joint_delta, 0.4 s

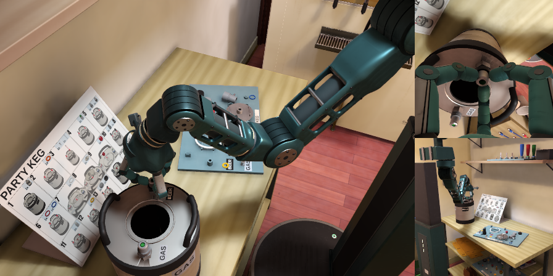R joints -31 37 100 -15 -98 -163, 526 237 1058, 1 0 -100, -99 -12 -1, 19, tips 0 -18 136, 15 9 136, -15 9 136. Torso joints 743. Base. Camera 321 665 1705, 14 -67 -73, -98 -20 0

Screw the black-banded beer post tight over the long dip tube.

R510519457507523500501t500500499i499500501m500500499 B500500500
